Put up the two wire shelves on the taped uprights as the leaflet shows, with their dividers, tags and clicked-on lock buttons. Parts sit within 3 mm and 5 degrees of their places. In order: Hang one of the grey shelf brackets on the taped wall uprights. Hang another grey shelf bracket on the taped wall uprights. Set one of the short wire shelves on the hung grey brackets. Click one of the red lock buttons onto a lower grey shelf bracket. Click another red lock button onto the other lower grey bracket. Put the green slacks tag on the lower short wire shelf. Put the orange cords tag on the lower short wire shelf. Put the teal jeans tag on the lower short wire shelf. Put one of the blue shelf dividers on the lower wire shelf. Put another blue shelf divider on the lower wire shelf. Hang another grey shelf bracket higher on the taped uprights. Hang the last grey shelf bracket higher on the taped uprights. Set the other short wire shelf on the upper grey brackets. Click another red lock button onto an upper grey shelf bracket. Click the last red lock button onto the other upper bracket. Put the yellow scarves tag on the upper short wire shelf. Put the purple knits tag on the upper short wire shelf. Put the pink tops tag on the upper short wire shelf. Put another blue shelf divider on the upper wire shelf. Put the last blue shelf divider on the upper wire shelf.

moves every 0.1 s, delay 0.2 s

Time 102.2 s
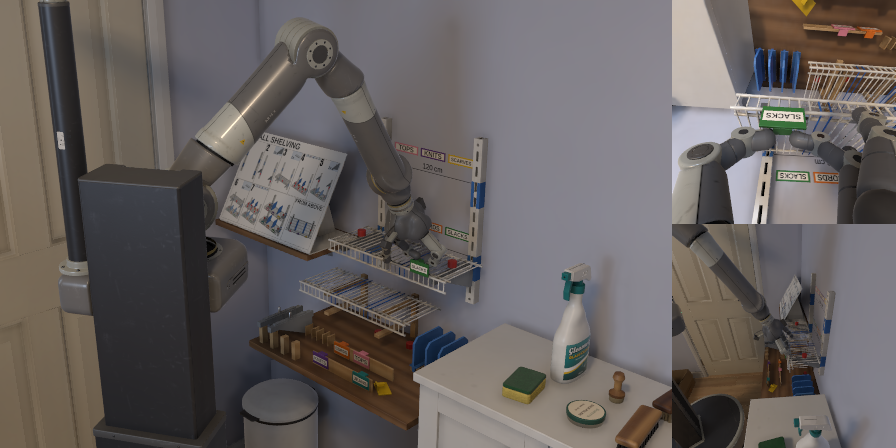C519 R551693733535587534430501571016t500477658i530597675m500517661r470597675e483554670

hold
hold
R500503501
R501507501499501500500
R501510500
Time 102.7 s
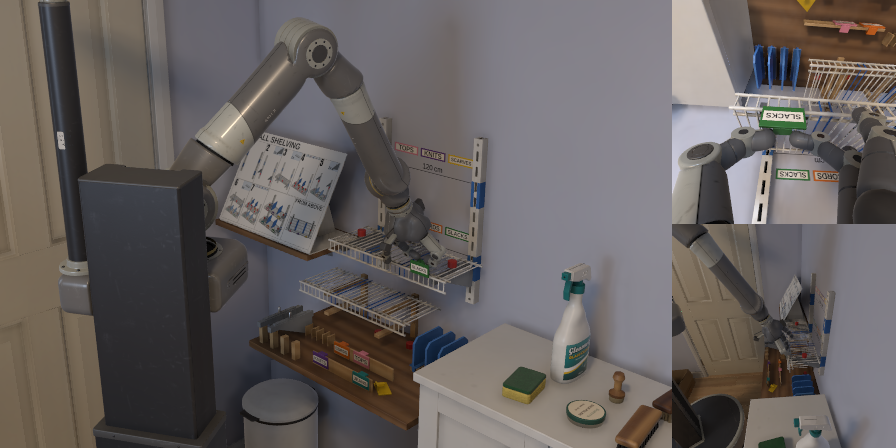C519 R552693733535587534430501571016t500477658i530597675m500517661r470597675e483554670

R500511501500500500500
R500511500
R500509501
R500506501
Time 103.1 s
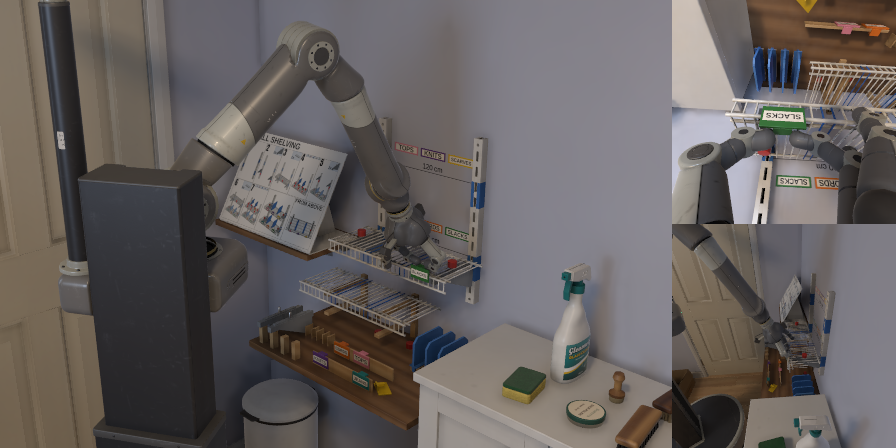C519 R552698734535588533430501572016t500477658i530597675m500517661r470597675e485557673

hold
hold
hold
hold
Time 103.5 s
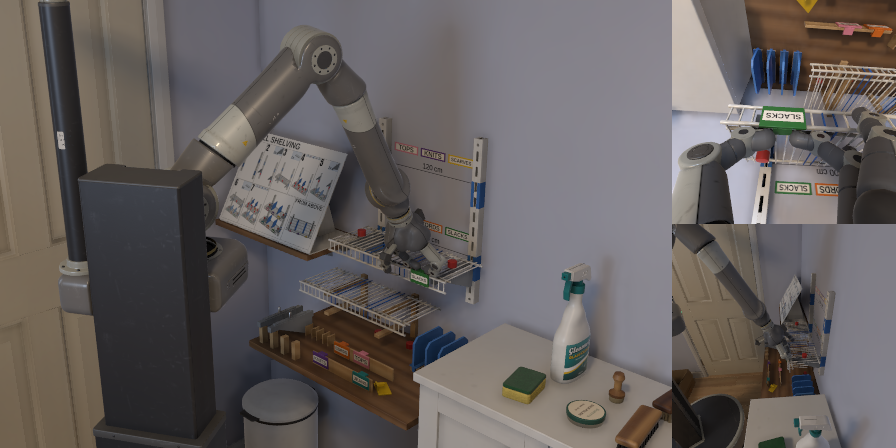C519 R552700734535587533430501571016t500477658i530597675m500517661r470597675e485558674

Rt500502499m500497499
R500499500t500500501m500499500
Rt500498500m500502500
Rt500497500m500503500
Rt500494500i500505498m500508500r500505498
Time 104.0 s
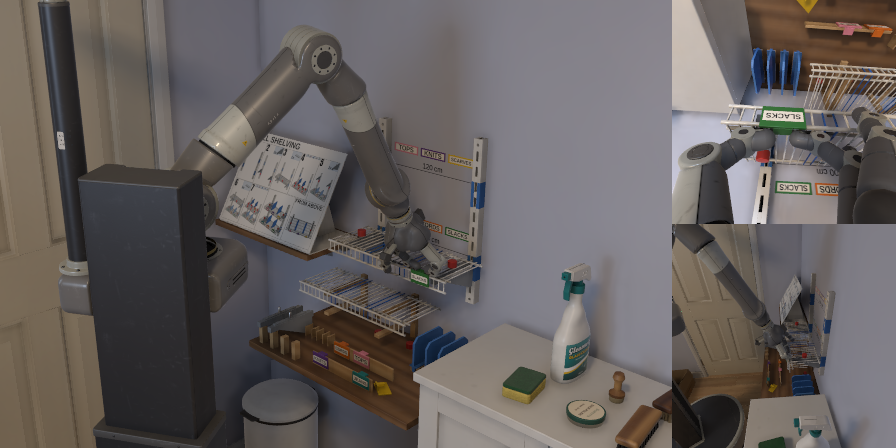C519 R552700734535587533430501571017t500477658i530597675m500517661r470597675e485558674

Rt500496500i500516491m500507500r500515492
Rt500498500i500520488r500517490
Ri500518488r500516489
R499498500i500512491r500514490
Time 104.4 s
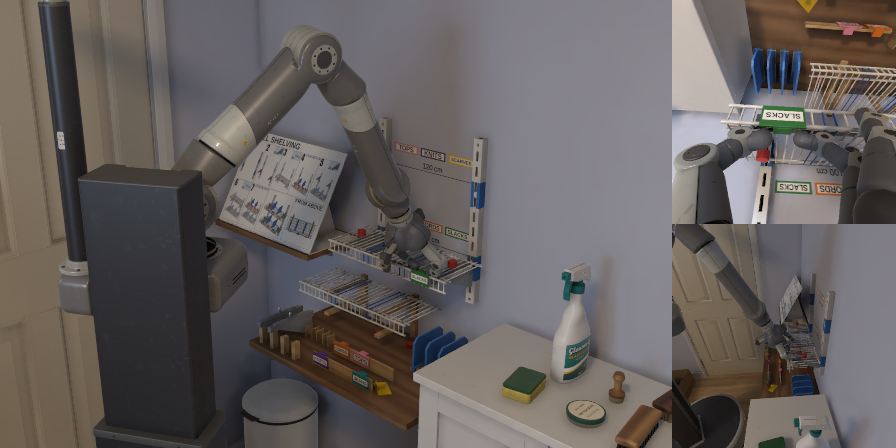C519 R552700734535587533430501571028t500473658i530607670m500524661r470606671e485558674

R498492499i500508494r500510492
R497485497m500500499r500506495
R494482494
R489484493i500501499
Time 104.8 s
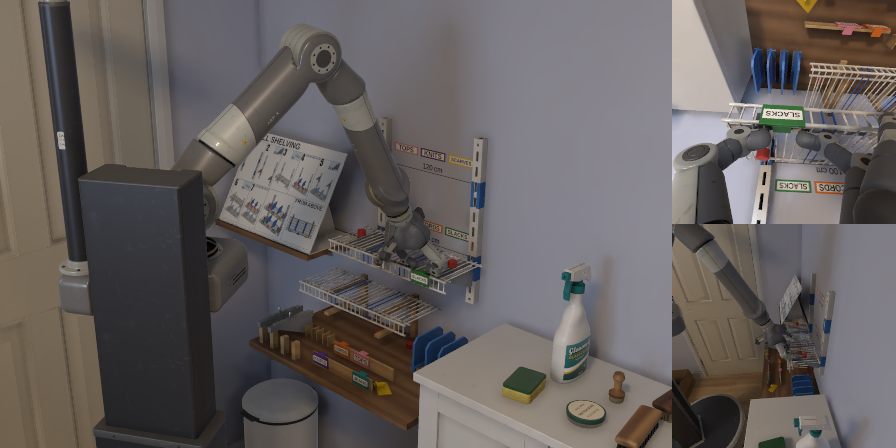C519 R551696733535587533430501571029t500472658i530624658m500525660r470623658e484555672

R479496495500499501500r500501499
R469510500500498502500
R464523506500497502500
R462533511500496502500
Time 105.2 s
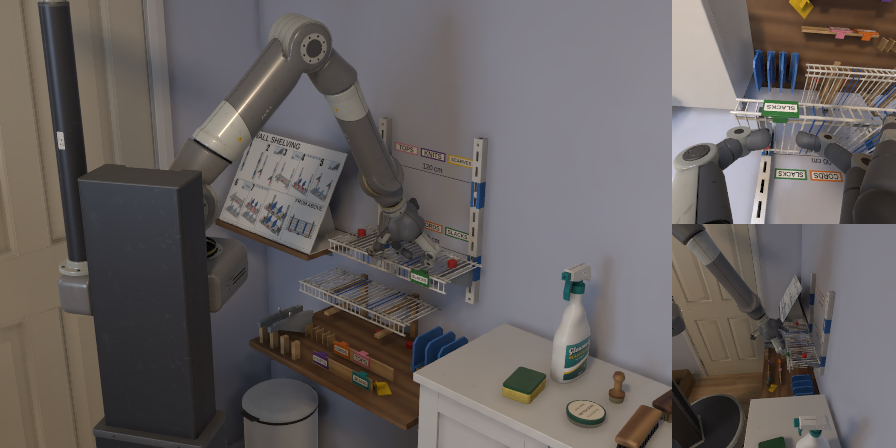C519 R543694731534588534429500570029t500472658i530624657m500525660r470624657e479551671

R465539516499497502500
R469541520499498502500
R472541523499500502500
R474541524
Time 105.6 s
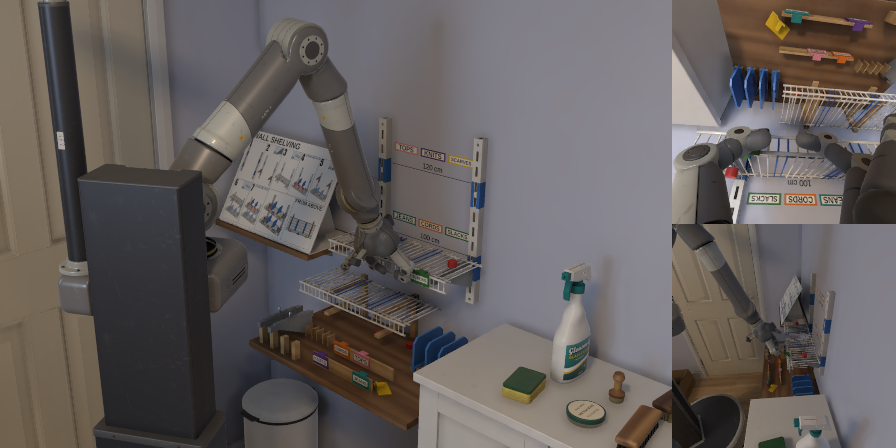C519 R529708737530589535426499567029t500472658i530625657m500525660r470624657e478559686

R476542526499501500500
R476542527499501500500
R476542527499502500500
R477542526499502500500e481538538
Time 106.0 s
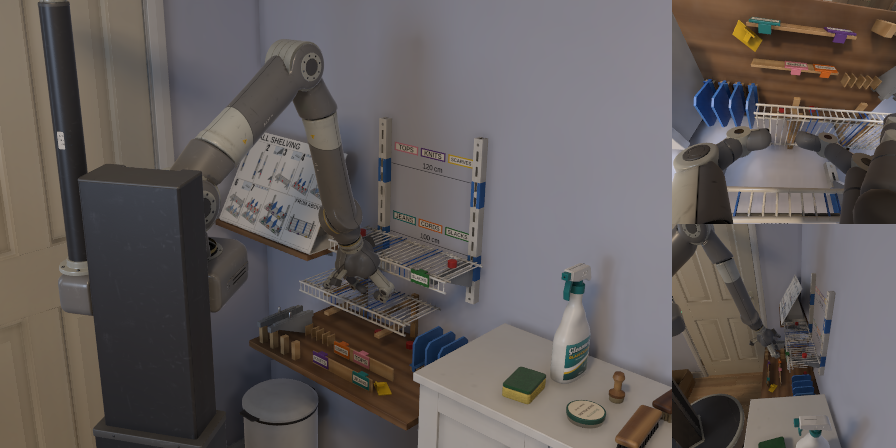C519 R517729750529590533427498568029t500472658i530625657m500525660r470624657e474573706

R477542526499502500500e481540534
R479542525499502500500
R483539522499502500500
R488534517500502499500
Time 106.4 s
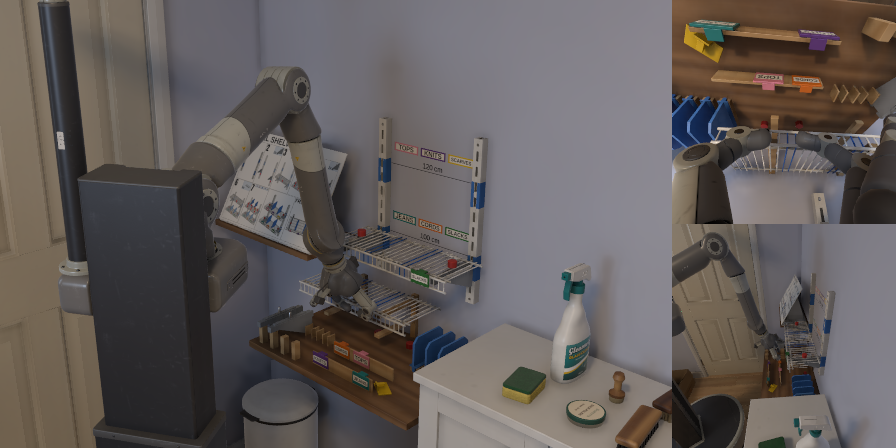C519 R507748761529591530429499571029t500472658i530625657m500525660r470624657e465591722

R494526509
R498519503500500500500
R500510500
hold
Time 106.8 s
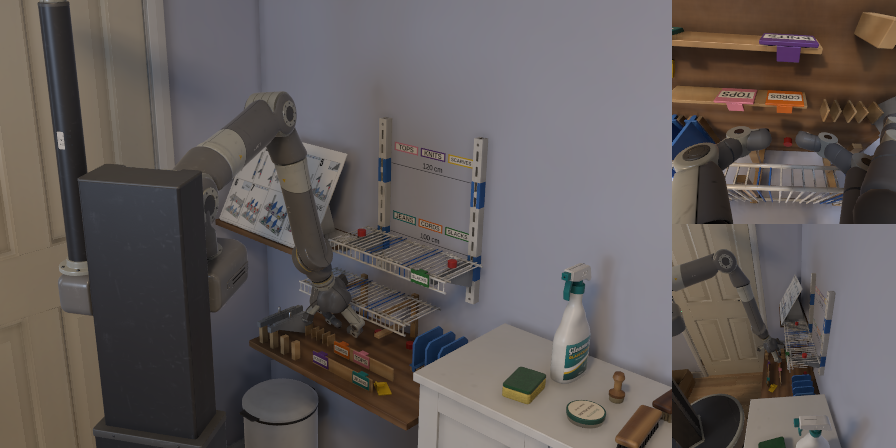C519 R504759766531591529431500572029t500472658i530625657m500525660r470624657e460603728

hold
hold
R501504500
R501509500499500501500
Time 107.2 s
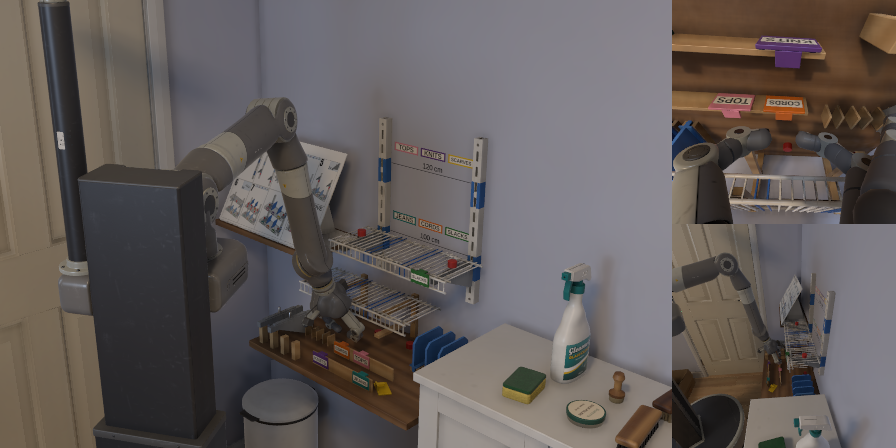C519 R504761766530591530430500572029t500472658i530625657m500525660r470624657e461604728

R501511500
R501510500
R500509499
R500508500
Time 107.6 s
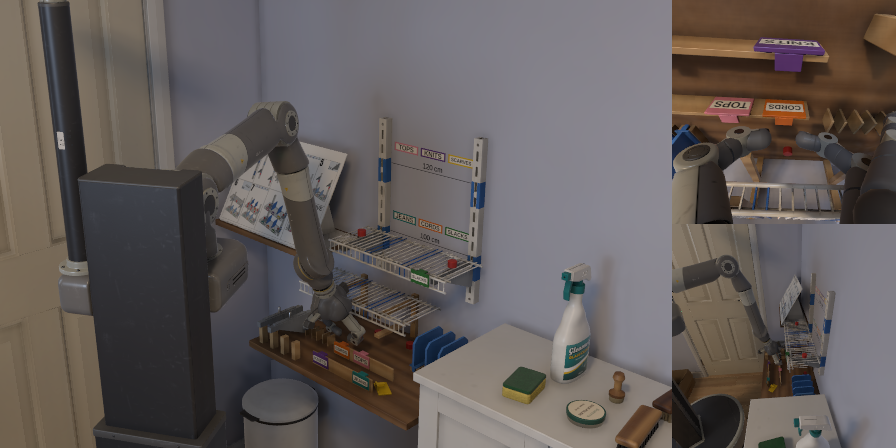C519 R504765766529591529430500572029t500472658i530625657m500525660r470624657e462608729

R500505500
R500502500
hold
hold
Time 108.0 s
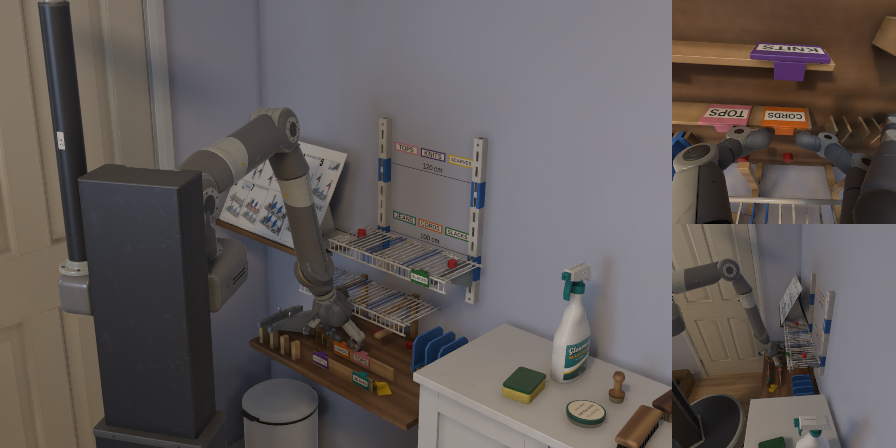C519 R504768766529591529430500572029t500472658i530625657m500525660r470624657e462610729

Rt500504500m500496500
R500501500t500505500m500495500
Rt500505500
Rt500504500m500495500
Rm500495500
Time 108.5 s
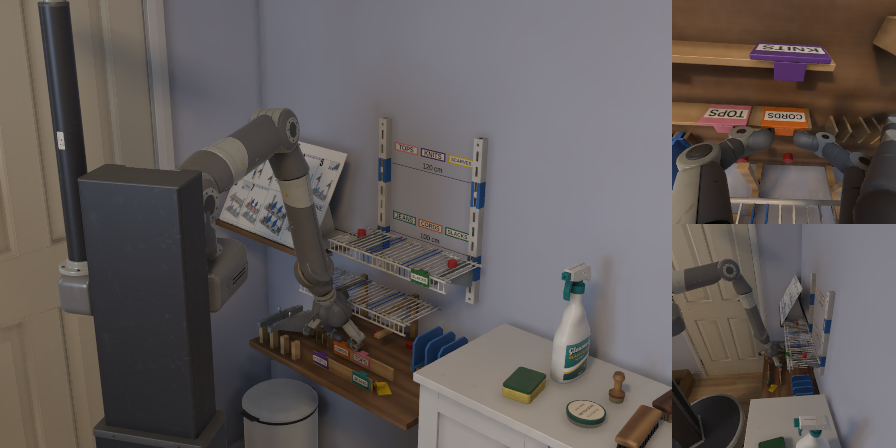C519 R504768766529591529431500572021t500476658i530625657m500521660r470624657e462610729

Rt500503500m500495500
Rt500499500m500499500
R500499500t500501498i500498502m500496497r500498502
R500492500t500504497i500493506m500491495r500493506
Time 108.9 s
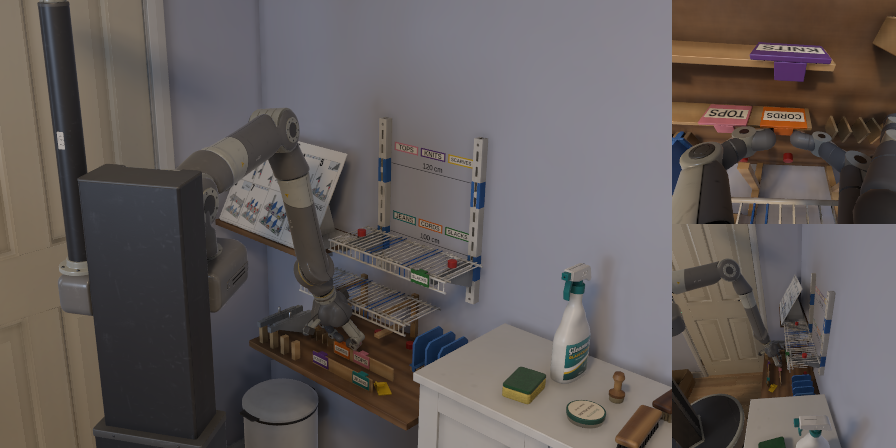C519 R504768766529591529430500572017t500478658i530625657m500518661r470624657e462610729

R500482500t500505497m500491495r500493506
R500472498t500503499i500492506m500495498r500492506
R499465495500499500500i500492506m500496498r500492506
R500458490500498501500i500492506r500492506
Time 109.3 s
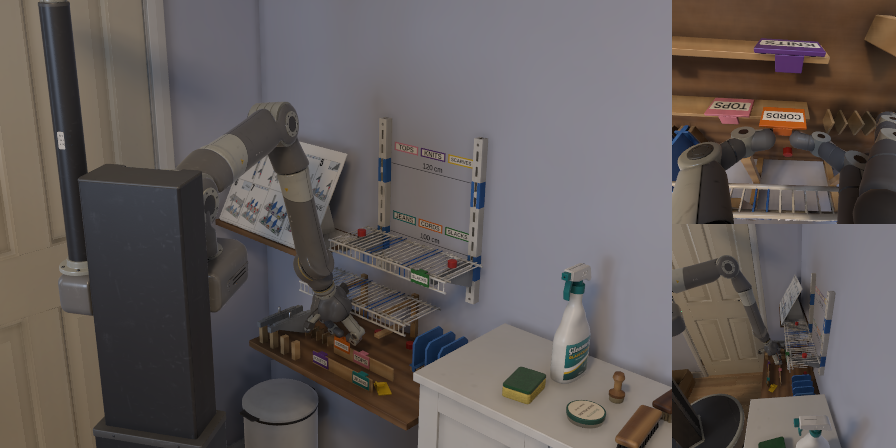C519 R504761766529591529430500572017t500477658i530618663m500517660r470617663e461603728

R501452485499497501500t500504498i500492505m500494497r500492505
R505449483i500492505m500493497r500492505
R507448484500498501500t500505497i500492505m500492496r500492505
R509448485t500506497i500492505m500491496r500492505
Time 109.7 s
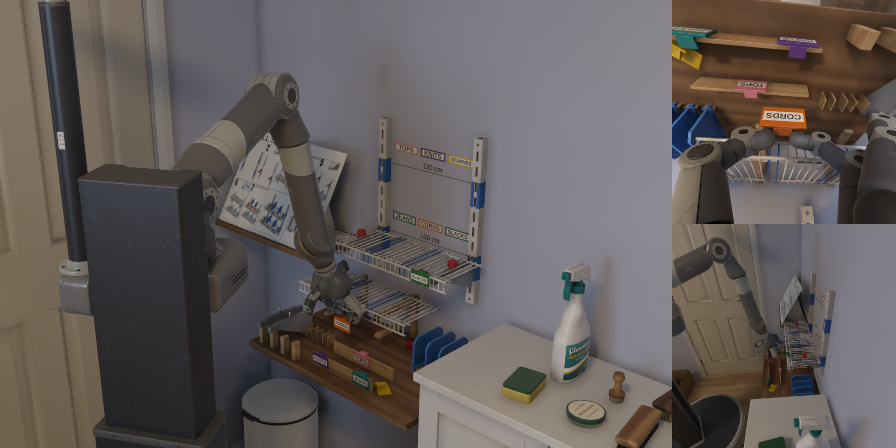C519 R505737759528591530428500569016t500477658i530606671m500517660r470606671e462583720

R510448485500499500500m500490495r500493504
R511448485500499500500
R511447486500499500500t500508496m500488494
R515448488r500498501
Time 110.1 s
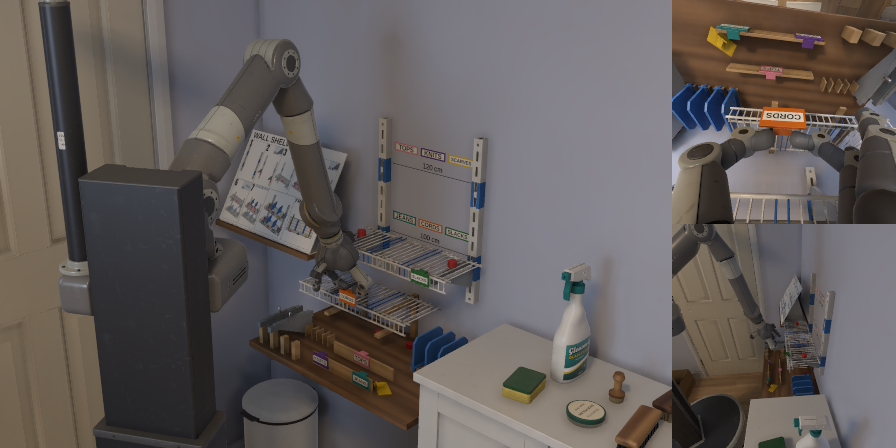C519 R509717753527591531426499568016t500477658i530600675m500517660r470599675e463563705

R519451492500501500500
R526458500500502499500
R532466507500503499500
R530478512500503500500t500507497i500499500m500490496r500499500
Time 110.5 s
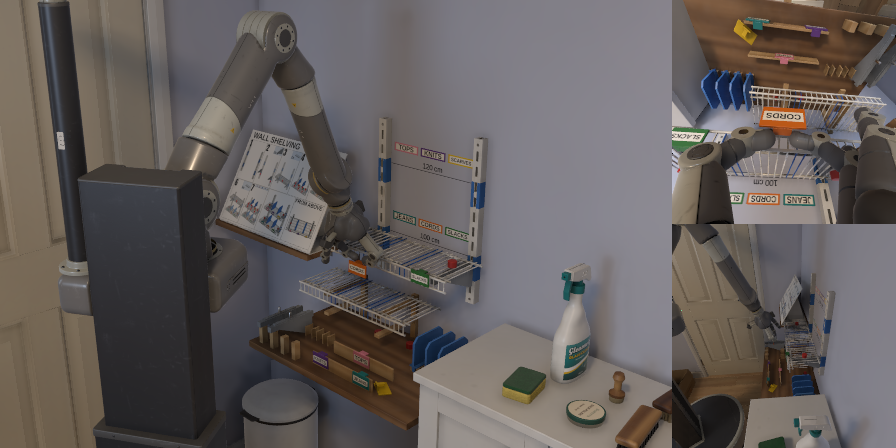C519 R518694750529591531427500569016t500477658i530600675m500517660r470598676e462550689

R525489512500503500500t500505498m500494498e505504502
R517500511t500504498m500495498r500499500
R511506510i500499500
R506506506i500498501m500494497
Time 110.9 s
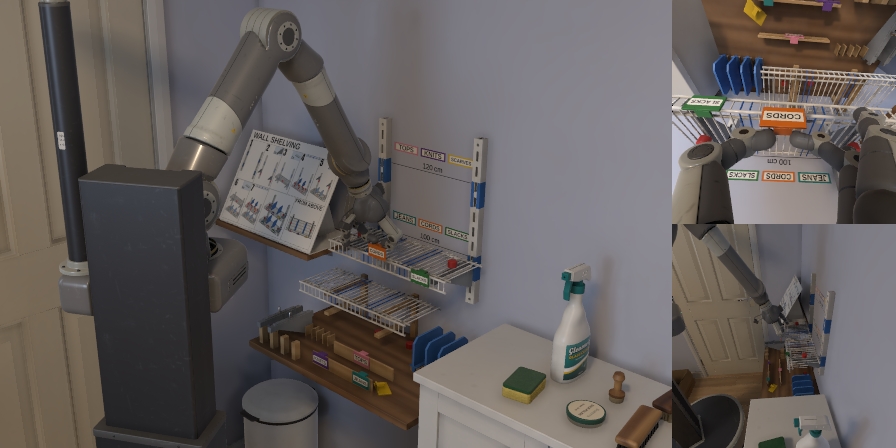C519 R528690755530591530430500571016t500478658i530598675m500517661r470596676e465551688

Ri500499500r500501499
hold
hold
R501503500500500501500
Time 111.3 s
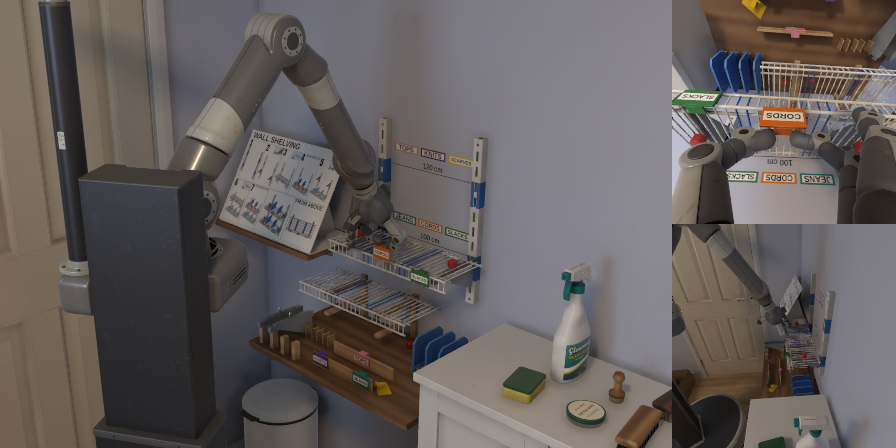C519 R529692756530591530430500571016t500478658i530597675m500517661r470596675e467552690

R502507501500500502500
R502509501
R501508501
R500508501
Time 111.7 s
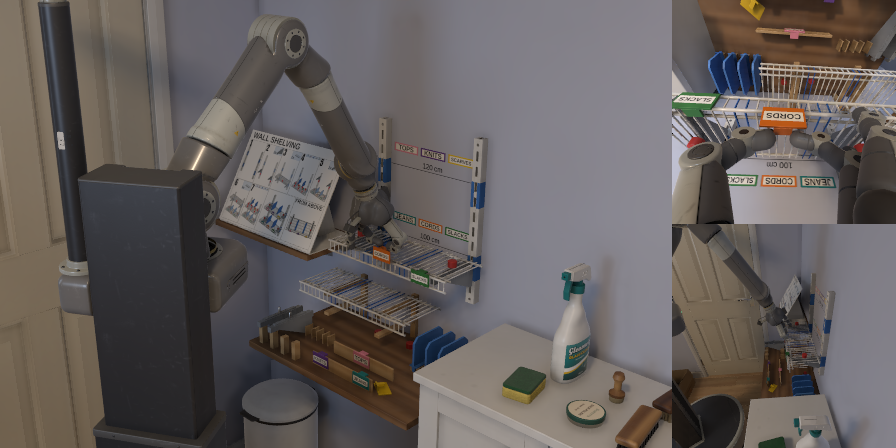C519 R530695756528591530430498571016t500478658i530597675m500517661r470597675e469554690

R500509500
R500510500
R500509501
R499505501
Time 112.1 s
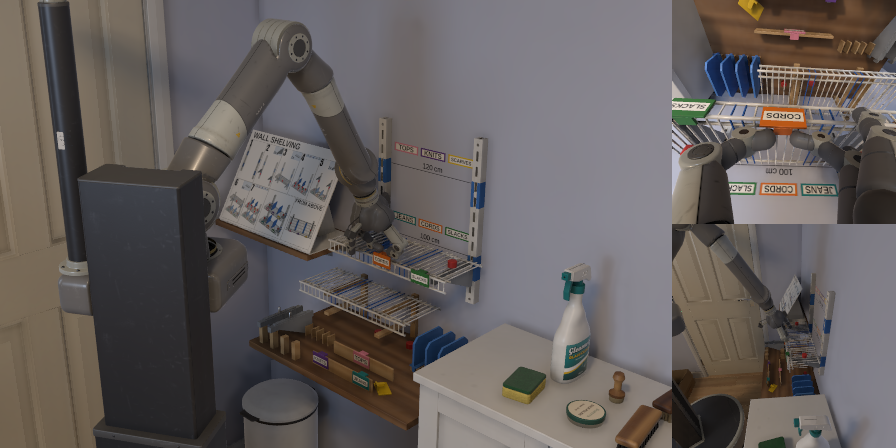C519 R530698757528591530430498571016t500478658i530597675m500517661r470597675e471556692

hold
hold
hold
R500499500t500503499m500495498r500501500
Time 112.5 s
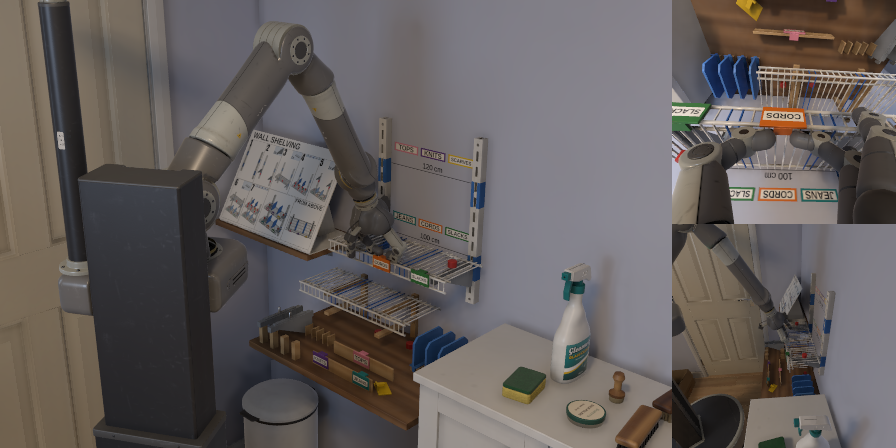C519 R530700757528591530430498571016t500478658i530597675m500517661r470597675e471557692

Rt500501499m500498499r500501500
Rt500499500m500501500r500499500
Rt500498500m500502500r500499500
Rt500496500m500504500
Rt500495500i500510495m500508500r500511495
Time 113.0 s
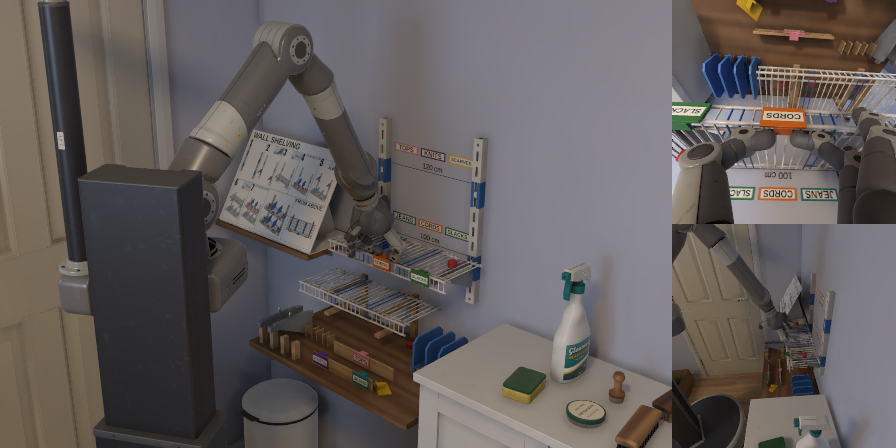C519 R530700757528591530430498571018t500477658i530597675m500518661r470596675e471557692

Ri500519489m500506500r500515491
Rt500498500i500519488r500516490
Ri500516489r500517488
R500498500i500510492r500513491
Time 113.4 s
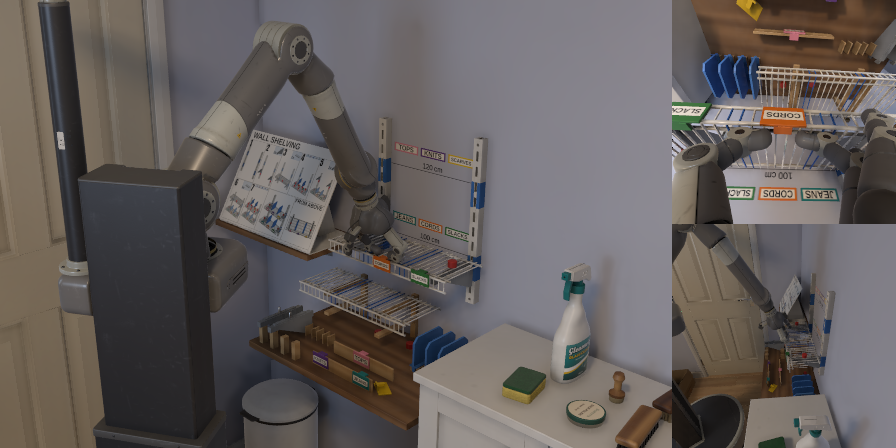C519 R530699757528591530430498571029t500473658i530613666m500524661r470610668e471557692

R499492499i500506495
R498486497i500502498r500504497
R495483495i500505496r500502498
R492484491
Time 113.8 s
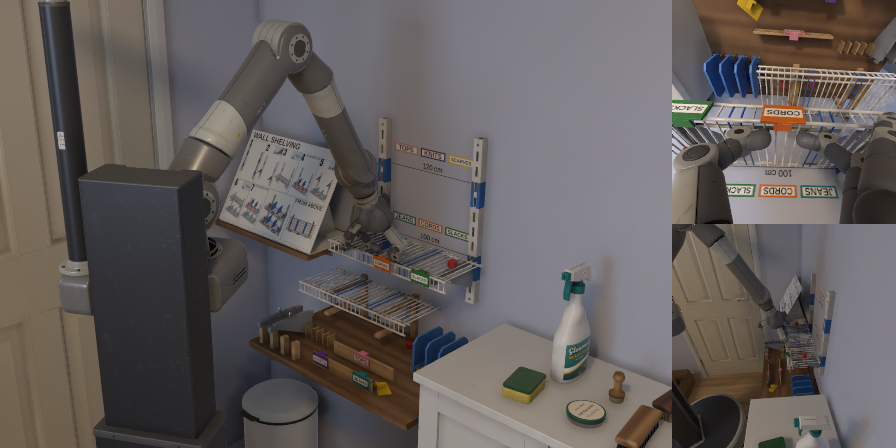C519 R529696756528591530430498571029t500472658i530621660m500525661r470623658e469555691

R488496484499499500500i500503497
R486511479500499500500r500504497
R487528476500499500500
R488539474500499500500r500503497
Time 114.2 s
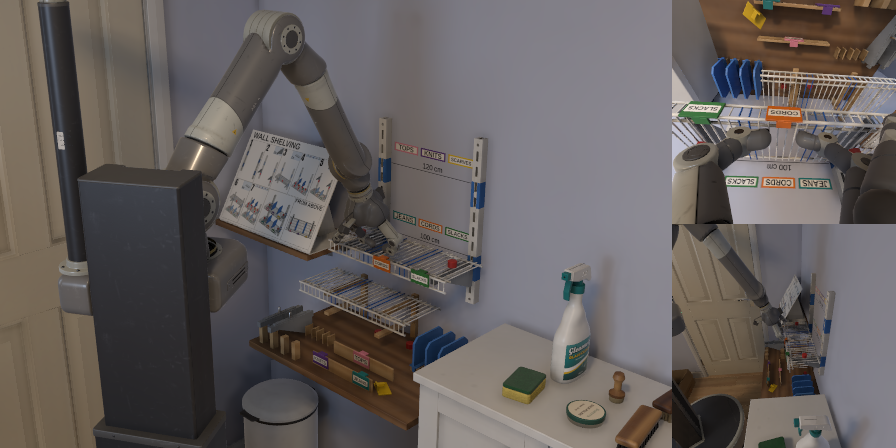C519 R524696749528591530429499570029t500472658i530625657m500525661r470623658e467551687

R490545476
R493548479
R495549481
R495549481500501500500e522534517
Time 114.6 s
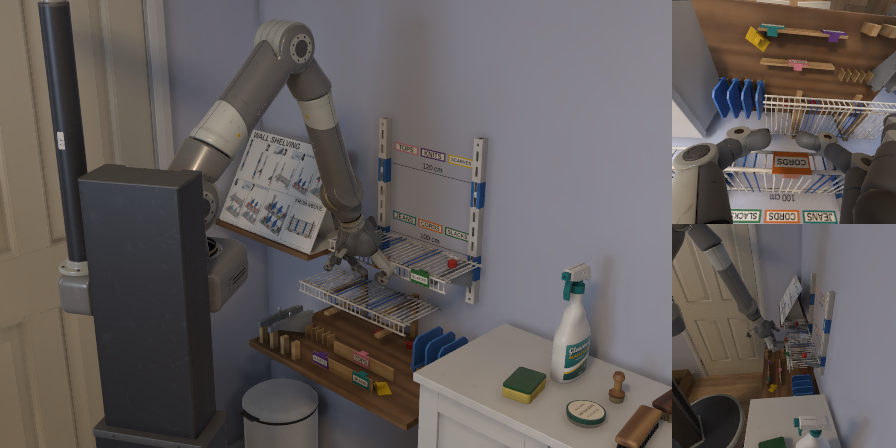C519 R520714740528591530428499570029t500472658i530625657m500525661r470625657e474559692

R495549481e521537517
R496549481500501499500e519540517
R495550482e518542516
R495549483499501499500e516545515
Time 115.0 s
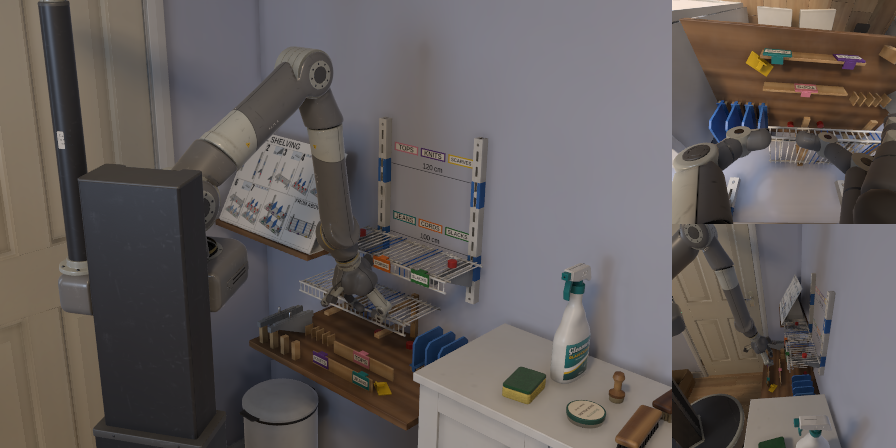C519 R518738731529591530429499571029t500472658i530625657m500525661r470625657e483576700

R496545486
R497540489500501499500
R498530493
R499519498
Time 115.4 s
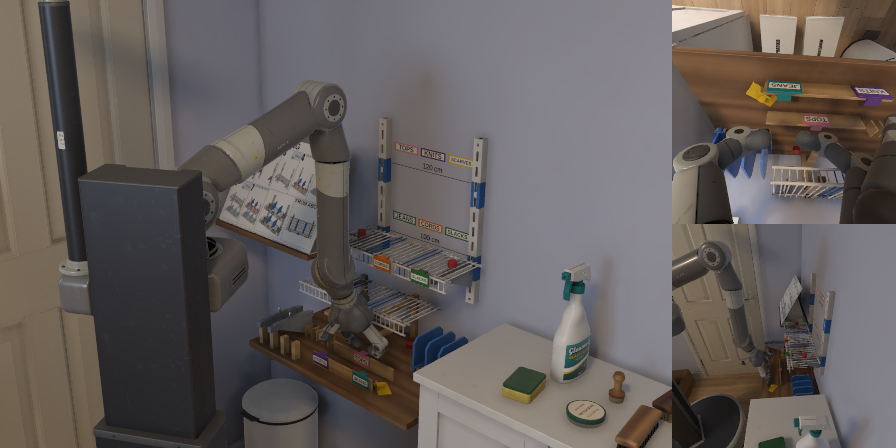C519 R516756725530591529430500572029t500472658i530625657m500525661r470625657e489594705

R500509500
hold
hold
hold
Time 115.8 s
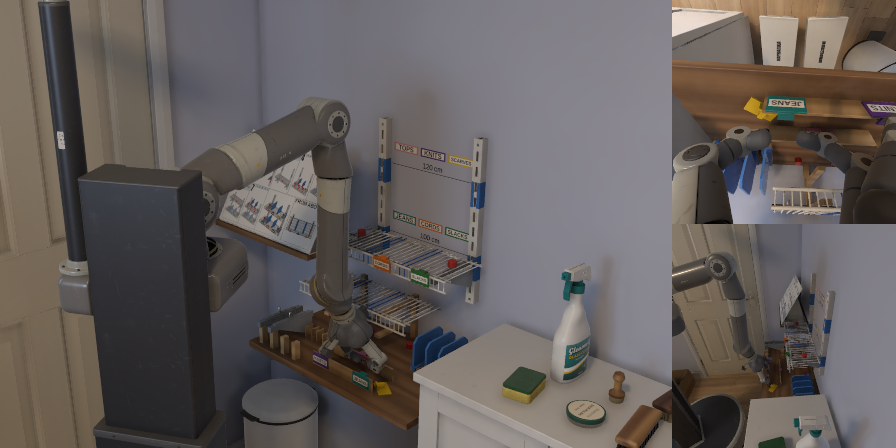C519 R516761725530591529430500572029t500472658i530625657m500525661r470625657e490600706

R499505501501500499500
R499509501502500499500
R499511500
R500510500501500499500
R500510500
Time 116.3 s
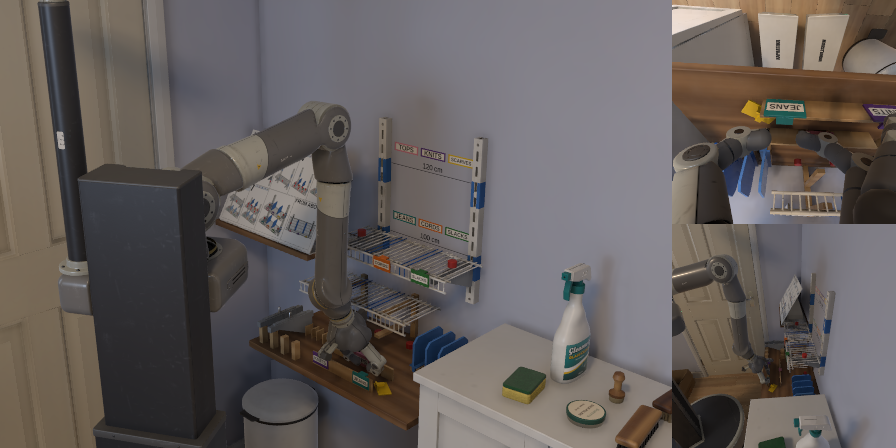C519 R516764725531590530430500572029t500472658i530625657m500525661r470625657e491603707

R500509501
hold
R500501500
hold
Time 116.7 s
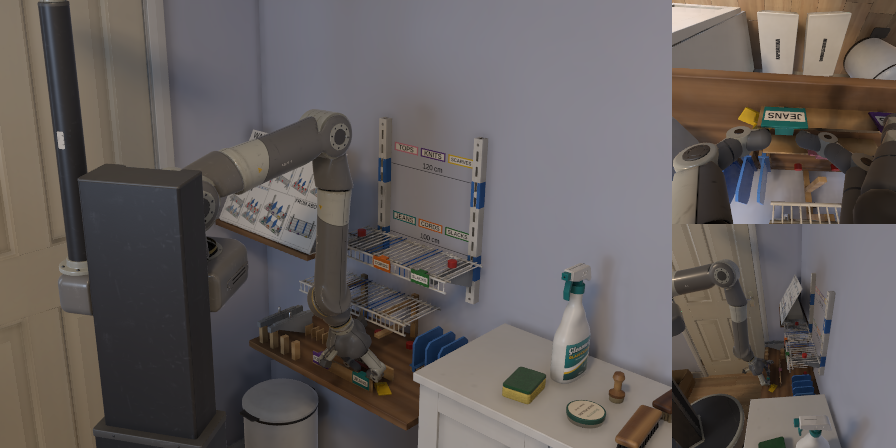C519 R516768725532590531430500572029t500472658i530625657m500525661r470625657e491607708

hold
hold
hold
Rt500501500
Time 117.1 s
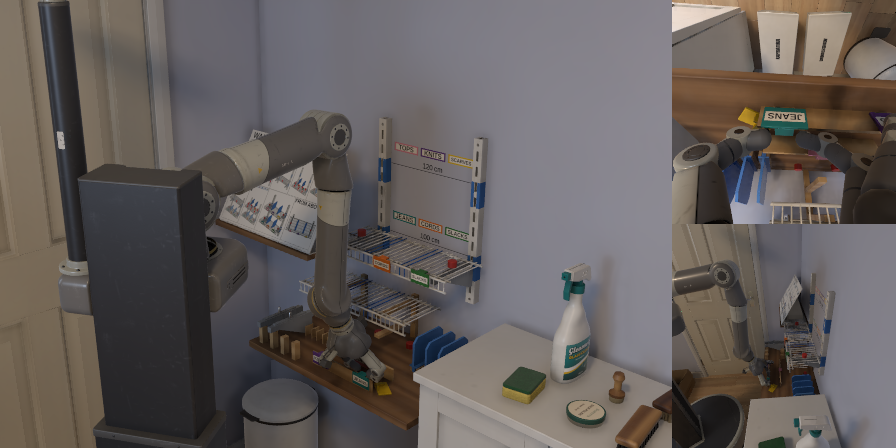C519 R516768725532590531430500572029t500472658i530625657m500525661r470625657e491607708

hold
Rt500503500m500497499
Rt500505500m500494499
R500501500
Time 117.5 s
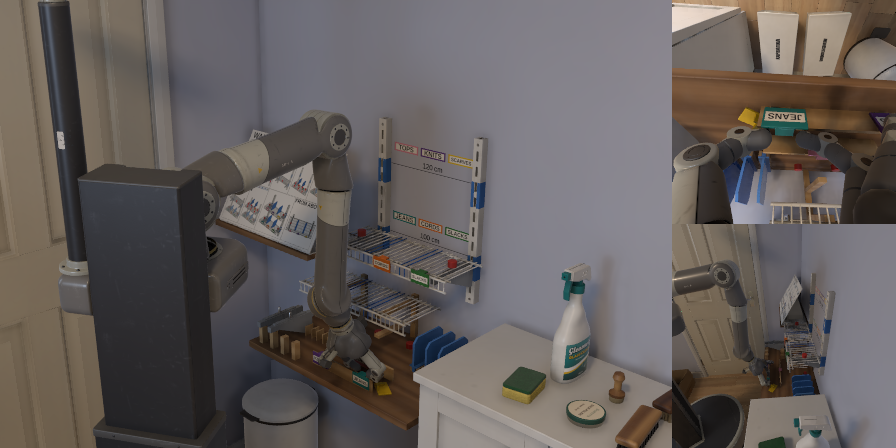C519 R516768725532590531430500572026t500474658i530625657m500523660r470625657e491607708

Rt500504500m500495500
Rm500495500
Rt500503500m500495500
Rt500499500m500499500
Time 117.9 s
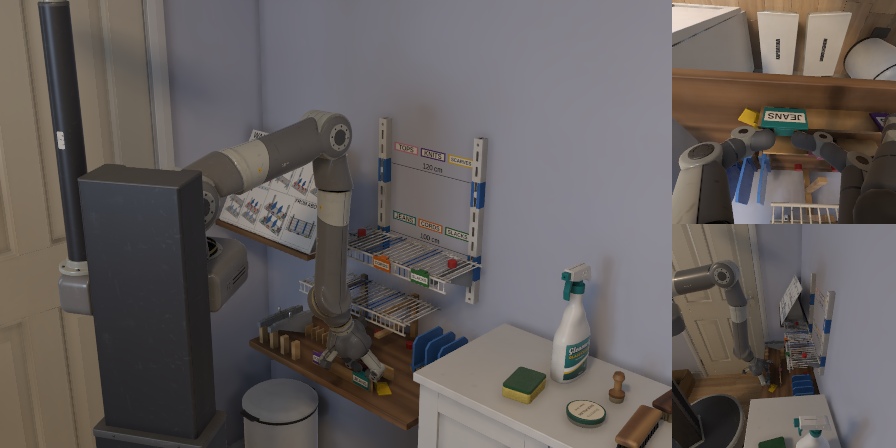C519 R516768725532590531430500572017t500478658i530625657m500518660r470625657e491607708

Rt500501499i500497503m500495497r500497503
Rt500504498i500493506m500491495r500493506
R500494500t500506497i500493506m500489494r500493506
R500485500i500492506r500492506
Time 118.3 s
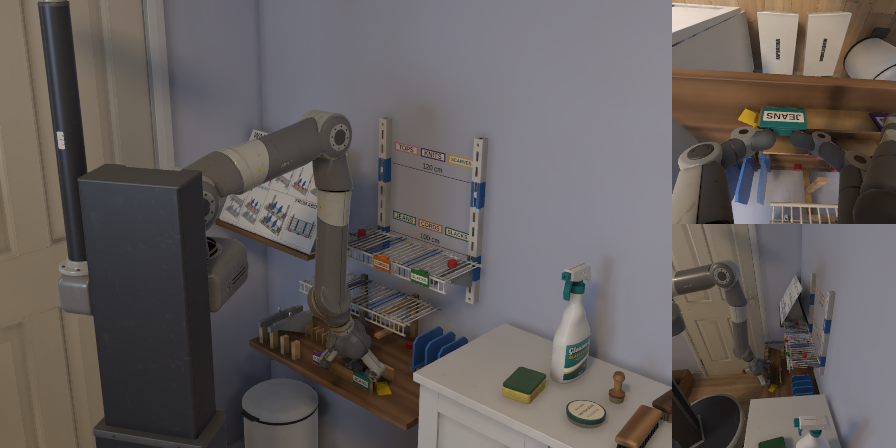C519 R516768725532590531430500572017t500478657i530622659m500517660r470622659e491607708

R500475501i500492506m500491496r500492506e500475492
R499468502500499501500t500504499i500492506m500494498r500492506e499467489
R499460509501498503500t500504498i500492505m500494497r500492505
R497455516501498504500t500505498i500492505m500492496r500492505
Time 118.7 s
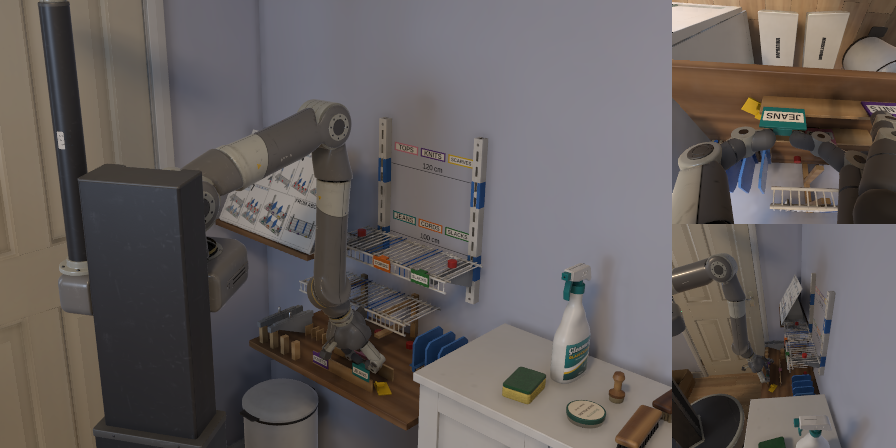C519 R516758726531590531430500571016t500478658i530612667m500517660r470613667e491597705

R494453522501497505500i500492505r500492505
R492453526502497505500t500506497i500492505m500490495r500492505
R492454527502497505500t500507496m500489494r500493504
R491455528501497504500t500508496m500488494r500496502
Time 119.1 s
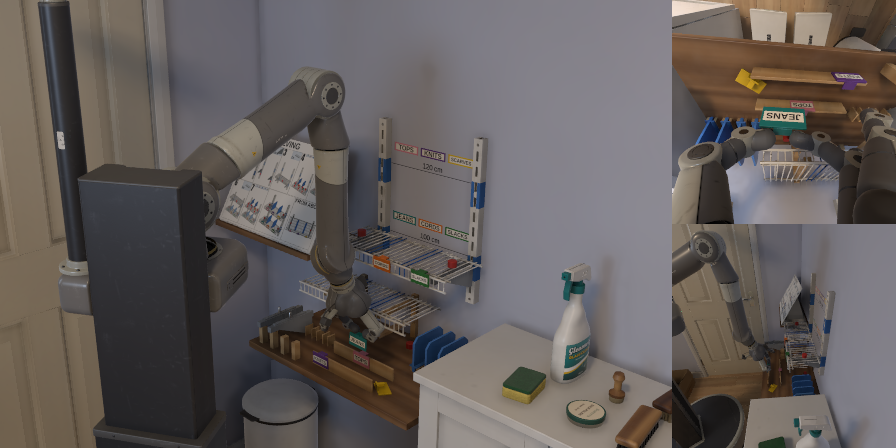C519 R513738735524591535427493569016t500478658i530603673m500517660r470603673e486578698

R490455528500498503500i500499500
R488455529500499502500t500507496m500489494r500498501
R489455529500499501500i500499500
R488456530500499500500i500497501r500498501
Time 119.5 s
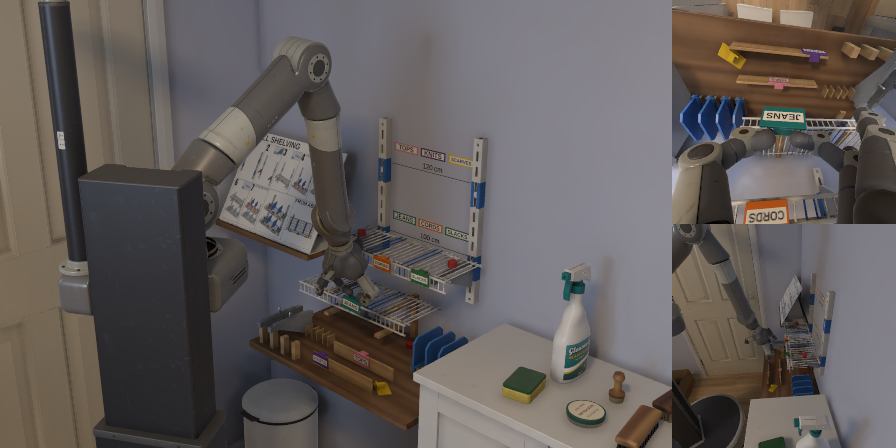C519 R509718747519591536426490566016t500478658i530599675m500517660r470599675e477562692

R490458532499500499500
R491460535498502497500t500506497i500496501m500491496
R494465538498503496500t500505498i500497501m500493497r500499500
R496471540498504495500t500505497m500492496
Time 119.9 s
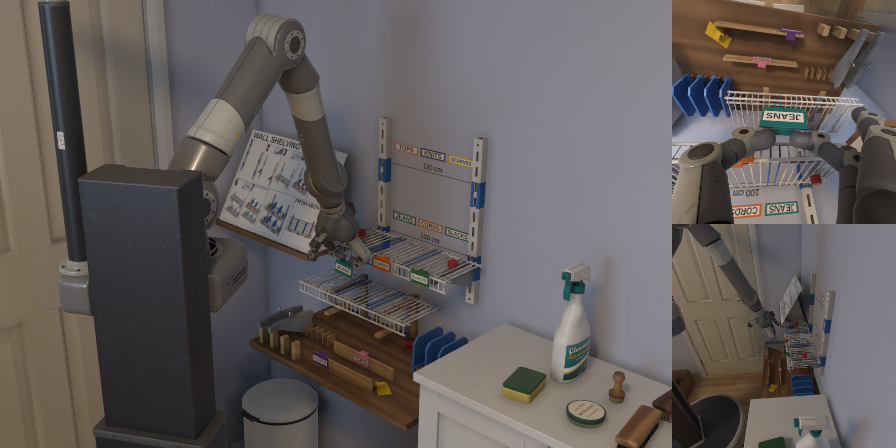C519 R505699761521591535426492567016t500478658i530595676m500517660r470597676e462552693

R501481534498504495500t500504498m500494497r500499500
R503490527498503496500i500501500m500493497r500499500
R506499518
R509506512i500501499m500494497
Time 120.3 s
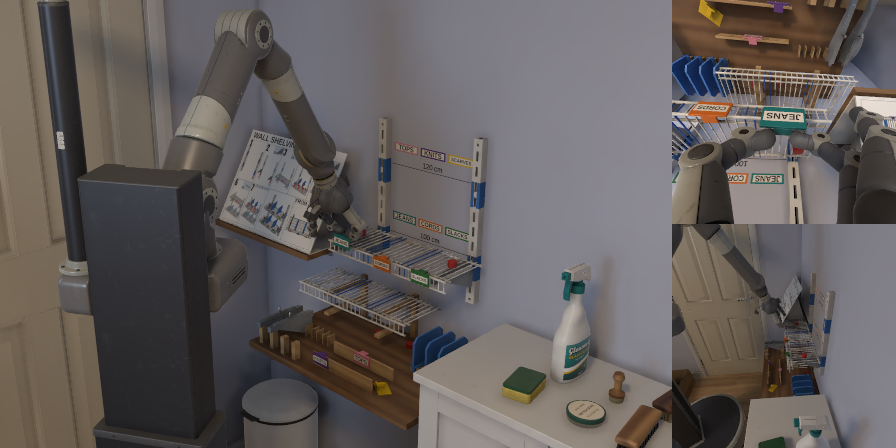C519 R505690775528591530429499571016t500478658i530594676m500517660r470595676e448552701

R507507506i500502499r500502499
hold
hold
hold
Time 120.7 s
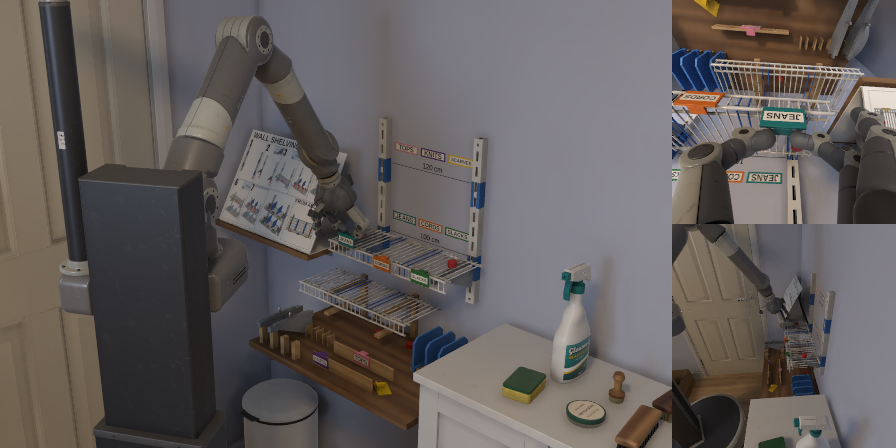C519 R507692779529591530429499571016t500478658i530596675m500517661r470596676e449555704

R501504501500500498500
R502508502
R501509503500500498500
R501508501
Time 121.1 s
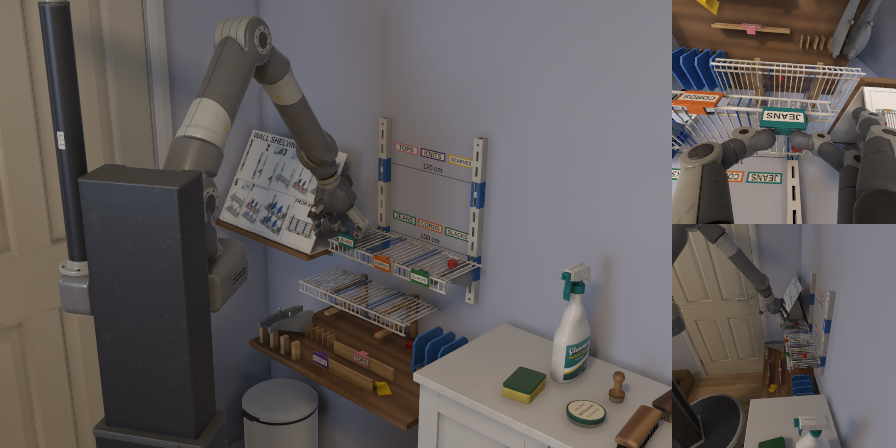C519 R507694779531590530429501571016t500478658i530597675m500517661r470597675e448556706

R501509500r500501500
R500509500i500501500
R500509501
R499509501
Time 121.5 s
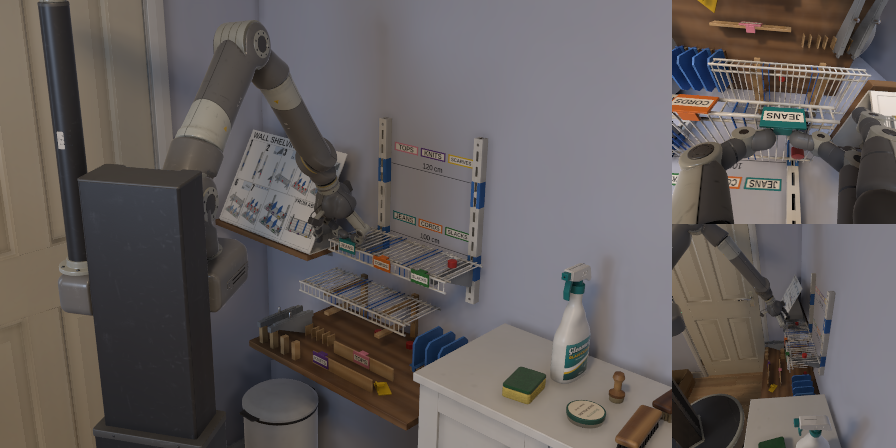C519 R508697780532590530429501571016t500478658i530597675m500517661r470598675e448559709

R499506500
hold
hold
hold
